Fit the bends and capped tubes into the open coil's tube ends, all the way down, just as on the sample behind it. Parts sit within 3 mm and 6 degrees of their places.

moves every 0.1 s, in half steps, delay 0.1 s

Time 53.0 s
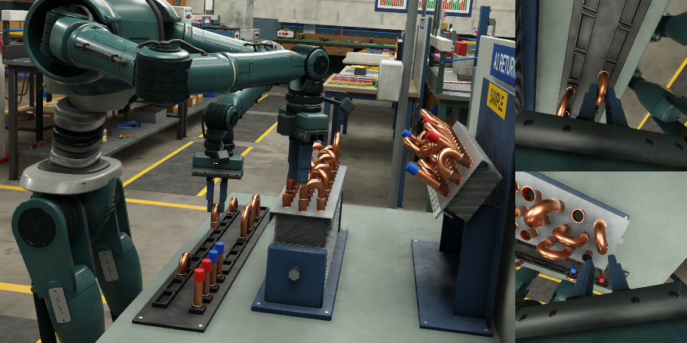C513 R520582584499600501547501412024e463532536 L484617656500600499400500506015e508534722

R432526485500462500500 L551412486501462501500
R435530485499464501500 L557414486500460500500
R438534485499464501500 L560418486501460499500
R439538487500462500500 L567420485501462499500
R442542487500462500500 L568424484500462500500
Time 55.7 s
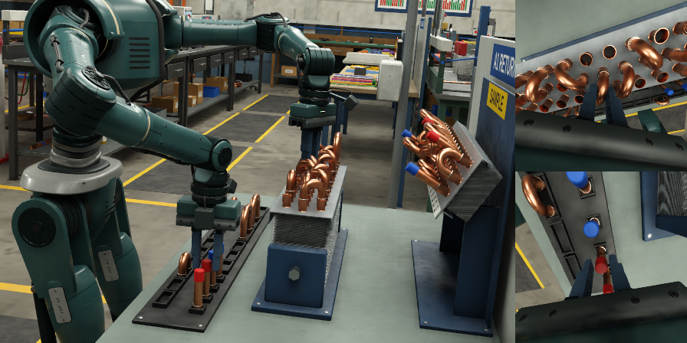C513 R482625576500600500599500484026e435543524 L533586644500600500436500423015e510519714

R500500500
R501500501500502500474 L500504500500500500510
L500504500500500500508
R500500500
hold
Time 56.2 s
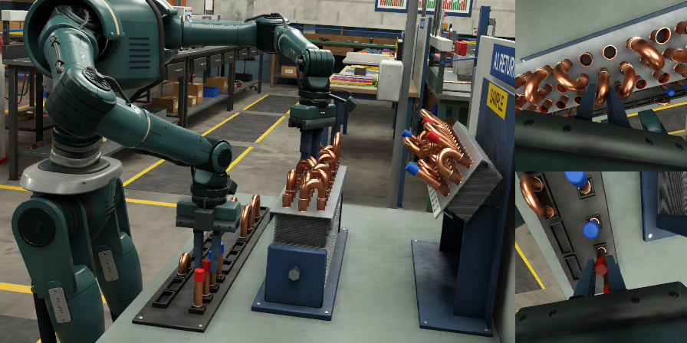C513 R482626576500600500599500483018e435543524 L533587644501600500436500423024e510519714

R500496500 L499496501
R501480501 L494484506
R506458503 L489474514500502500500
R517428506 L473480529500514500500
R527404510 L459494544500528500506
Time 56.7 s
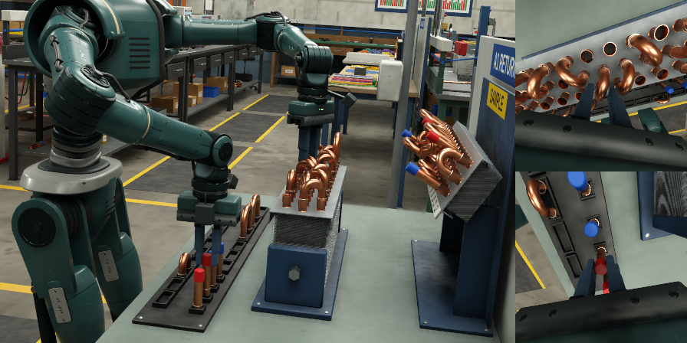C513 R482621576500600500599500483017e435542523 L532584645501600500436500423023e510518716

R538394516 L456508549500534500500
R547396519 L457518548501536501500
R555400522 L457528545501538501500
R558402524e561466522 L459532544500538500500
R562404526e562468526 L459534544500538500500
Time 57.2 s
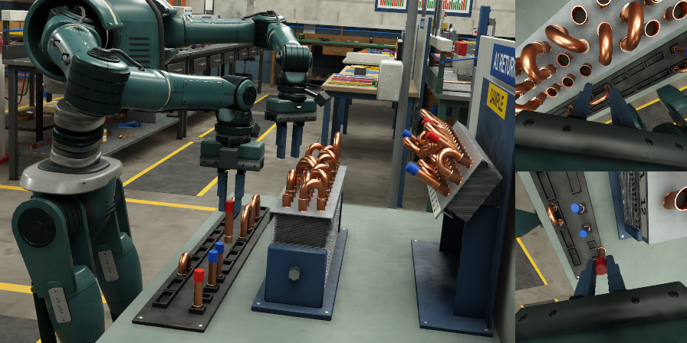C513 R493595580500600500599500483017e443535524 L521586657501600500416501446029e507518730

R565408526e565468532 L460536542501536501500
R569414527 L462540538500536503500e487514532
R573416529 L464544538499536501500
R580422533500500500500 L466544537500538500500
R585436535 L466550537500538500500
